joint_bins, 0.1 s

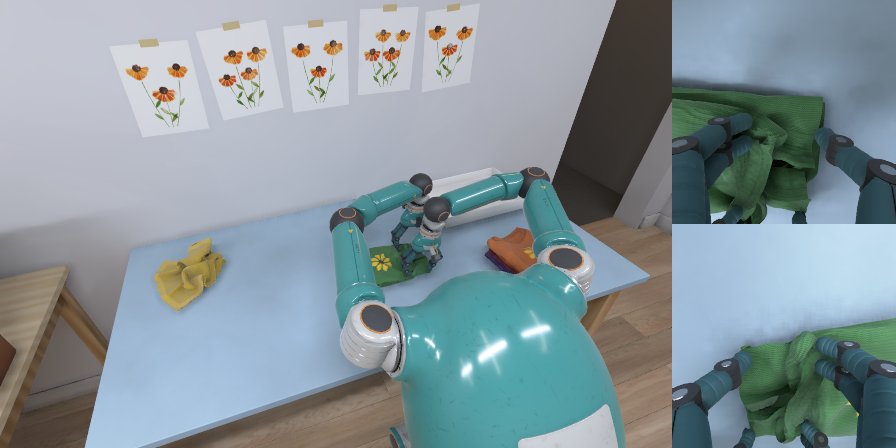R joints 120 60 -77 127 91 -81 10, 414 -59 36, 9 10 -99, 8 99 11, 59, tips 0 -39 146, 12 37 147, -12 37 147. L joints 127 22 -79 68 -86 94 -21, 532 -83 34, 1 10 -100, -9 -99 -10, 59, tips 0 38 146, 12 -37 147, -12 -38 146. Torso joints 321. Base. Camera -298 391 843, 77 -20 -60, -30 -95 -6

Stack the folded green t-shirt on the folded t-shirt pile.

128 128 128 128 128 128 128 122 128 128 128 128 128 128 128 128 128 128 128 128 128 128 128 128 121 128 128 128 128 128 128 128 128 128 128 128 128 128
